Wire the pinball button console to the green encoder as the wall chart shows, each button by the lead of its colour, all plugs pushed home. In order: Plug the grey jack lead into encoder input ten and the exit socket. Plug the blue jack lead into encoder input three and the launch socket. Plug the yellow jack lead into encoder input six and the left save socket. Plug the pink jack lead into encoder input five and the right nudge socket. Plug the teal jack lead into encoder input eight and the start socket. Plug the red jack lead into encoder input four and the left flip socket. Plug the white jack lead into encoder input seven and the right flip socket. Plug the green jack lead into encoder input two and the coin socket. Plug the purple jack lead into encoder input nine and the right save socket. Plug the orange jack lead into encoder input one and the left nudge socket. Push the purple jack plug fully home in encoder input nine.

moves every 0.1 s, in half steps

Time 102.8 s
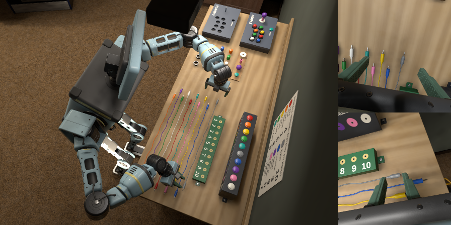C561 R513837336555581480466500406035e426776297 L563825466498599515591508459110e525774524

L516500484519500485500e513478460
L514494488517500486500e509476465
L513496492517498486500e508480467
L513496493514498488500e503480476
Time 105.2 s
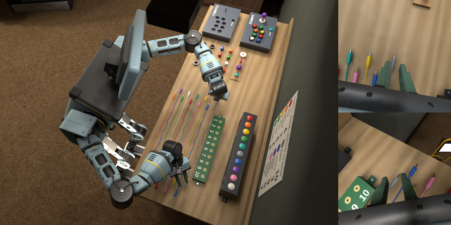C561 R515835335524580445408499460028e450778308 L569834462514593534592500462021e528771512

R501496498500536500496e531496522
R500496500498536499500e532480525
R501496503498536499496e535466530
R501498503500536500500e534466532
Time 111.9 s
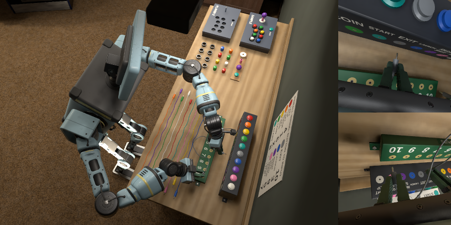C561 R540831346578562504494500600011e434786300 L565837376526590464466474410011e526781469

R503518503 L516498495
R503518503 L516498495
R501520503 L518498495
R499522502 L519500493
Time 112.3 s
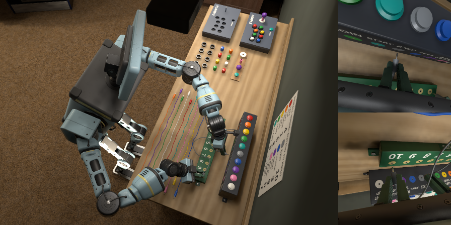C561 R541834347578562505494500600011e435789301 L569836375526590464466474410011e525781466

R500520500 L517500493
R500514500 L512500495
R500510500 L507500498
hold
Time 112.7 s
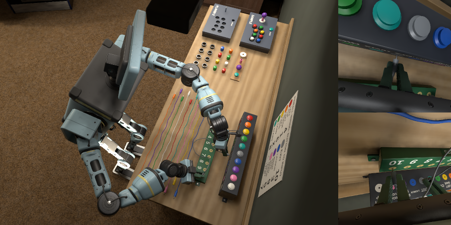C561 R541838347579561505494500600011e435791301 L571836374526590464466474410011e524782463

hold
R501512498
R501520498 L507500498
R501526498 L516500495501500498500
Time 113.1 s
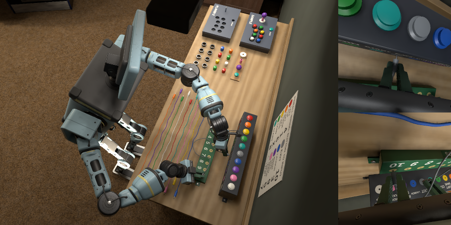C561 R541839347579561505494500600011e435792301 L572836374526590464466474410011e524782463

R501532498 L524500491
R501536498e505508504 L526500489
R501536498 L531500489
L526500491
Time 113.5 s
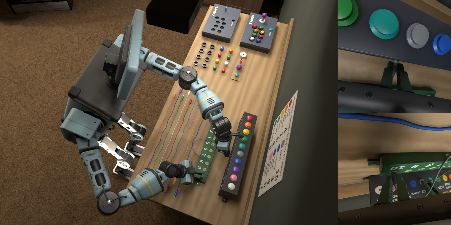C561 R541840347581559504494501600010e435793301 L574836373524591465466475409011e522782458

R501534498 L521500492
R500516500 L509500497
R500498500 L497500501
R500494500 L495500503
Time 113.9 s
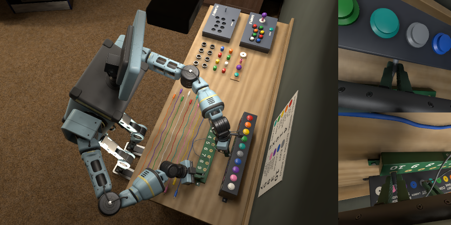C561 R541840347579561505494500600010e435792301 L574836373526590465466474410011e523782461

hold
hold
R499494497499502497510 L495498503500500500510
L495498503500500500509
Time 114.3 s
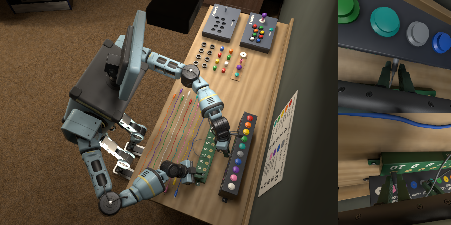C561 R541840347579562504495501600019e435792301 L573836373527589464466474410021e524782462

R498494499
hold
R497498501 L499498502
R477478499 L495474511
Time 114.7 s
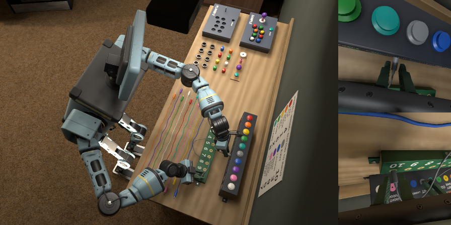C561 R540839347579561504495501600020e435791301 L573836374527589464466474410020e524781462

R455458496499498502500 L487448523502496501500
R444452493493492508500e458452479 L483444541504484499500
R444460491488486517500e466446483 L482458557505472497500
R457472489485480522500 L489476563508466496500
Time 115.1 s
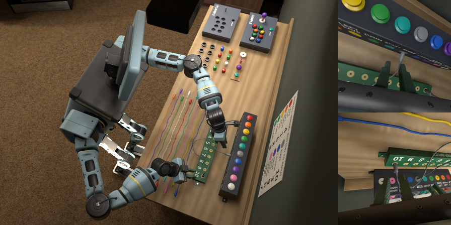C561 R528829345573568505487506599020e427783297 L569825384533590471479477405020e527774471

R471486487483478526500 L491488562509466497500
R478494485482478526500 L490494558509464497500
R479496485482476526500 L490494560508464496500
R481496486482476526500 L488494559508464496500e501476523
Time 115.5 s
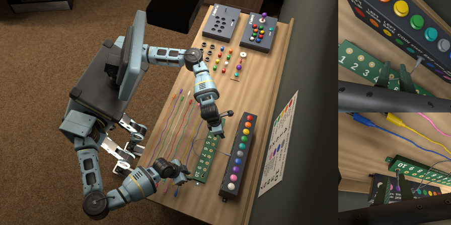C561 R523827342557582506468515593020e426776297 L567823397541590488505484401020e529769478

R483496486482478526500 L490494560509464497500e499474516
R481498486482478526500 L490494560509464497500
R480500483482478526500 L488498559509464497500
R482500484482478526500 L488500559508464496500
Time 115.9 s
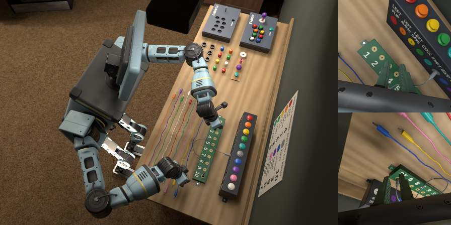C561 R519827338540592502449520584020e429772298 L564822410544589506531490406020e529764482

R482504484482478526500 L487504561508464496500
R482506484482478526500 L487506561509464497500
R483508482482478526500 L486508558509464497500
R481510481482478526500e524486512 L486512558508466496500
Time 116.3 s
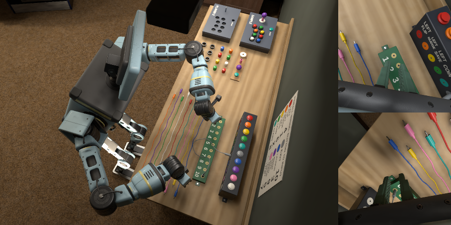C561 R515828334522597494432519571020e435769300 L561824424543587523556495417020e529764486

R481512481482478526500e527482515 L486518558508466496500
R483516482482478526500 L483524560509464499500
R483522482482478526500 L486526558509464499500
R481526481482478526500 L484532558509464497500
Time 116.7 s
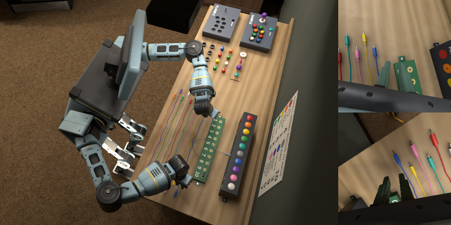C561 R511832330504598483418513555020e440767303 L558829437536584540576498435020e529765489

R483526482482478524500 L484536558509464497500e500498506
R483528480482478524500 L483538560508464496500e500496506
R483528482482478524500 L485534556508466496500
R486524485485482521500 L485530548508472496500e502510507
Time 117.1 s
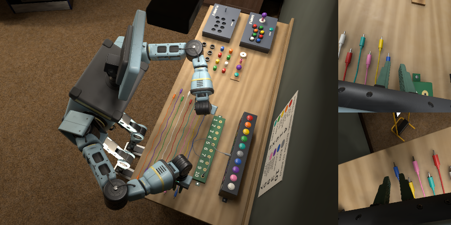C561 R507838326490595469408504540020e446768306 L554837450526580554590500457020e530767491

R492518487488486517500 L488524538507478498500e499496502
R494508492493492508500 L494512519503488499500e499490497
Le499496502
R498500499500500500500
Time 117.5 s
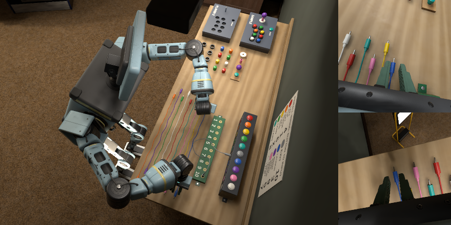C561 R506840325487593465406500535020e448769308 L553839453522579557593499464020e530766492

hold
R502502501 L500504500
R500516500 L502514501500498500500
R498528499 L502526501
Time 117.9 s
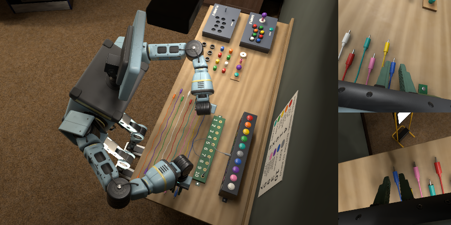C561 R506842325487593465406500535020e448769308 L553841453522579557594500465020e530767491

R498534499500498500500 L502532501
R500532500 L499532502
R500524500 L499526502
R500518500 L500520500
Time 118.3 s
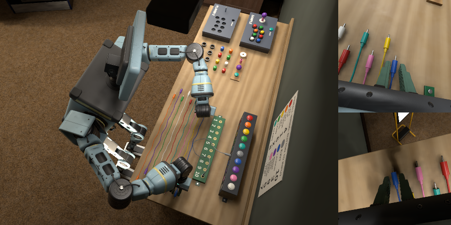C561 R506848325487593465406500534020e449772308 L553848454522579558594500465020e530771490

R500510500
hold
R500502500500500500480 L500502500500500500480
hold
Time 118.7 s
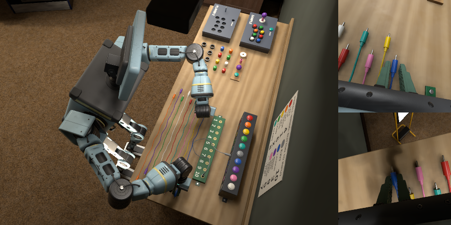C561 R506849325487593465406500534011e449773308 L553848454522579558594500465014e530771490

hold
hold
L503502499
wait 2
R506476508500492500500e499480502 L498474487490496499500
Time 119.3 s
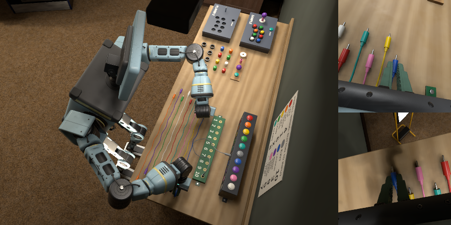C561 R506849325487593465406500533010e449773308 L553848453521579557594500466011e530771490

R512448521501484498500 L494446473480490496500
R518428529501478498500 L492432466475486494500
R521430534500472500500 L492438464470484495500
R531444535501468498500 L497452461468484494500
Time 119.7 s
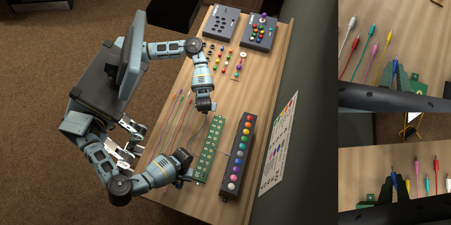C561 R510834332495593463401501515010e450766309 L552834445520589542597489477011e530765495

R535462534501468498500 L503468463466482494500
R540474533501468498500 L504478466466482494500
R542482534501468498500 L506480466468484494500
R544486535501466498500 L509484465468484494500
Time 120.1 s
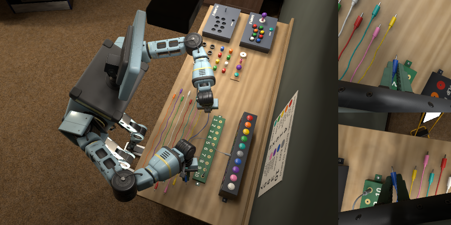C561 R519828339506593464401502490010e454763313 L553829438520596522598481494011e529763500

R542490532501468498500 L511486466466484494500e497498522
R542494532501468496500 L510488468466484494500e499498525
R544492533501466496500 L511488466466482494500
R544492533501468498500 L511490466466482494500
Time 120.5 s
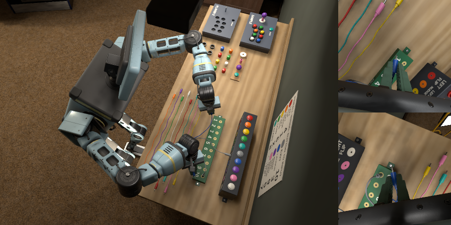C561 R529826346516593467406504465010e459762317 L555826430523597500597477513011e529763504

R544492533503468499500 L510490468467484492500
R542492532503466499500e519494521 L512488468467484492500
R542492534501468496500 L510488468468484494500
R542492534501468496500 L510486468466484494500
